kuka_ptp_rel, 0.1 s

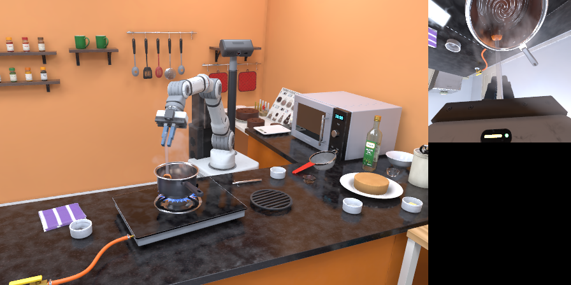R joints 51 29 58 7 49 -10, 542 -576 315, 50 -49 -72, 70 72 0, 11. Torso joints 381. Base. Camera 1650 -1088 740, -79 51 -33, 54 84 2

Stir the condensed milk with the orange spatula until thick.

PTP_REL {A1 -1.24, A2 -0.14, A3 0.27, A4 -1.12, A5 -0.22, A6 1.63}
GRIP(0.0)
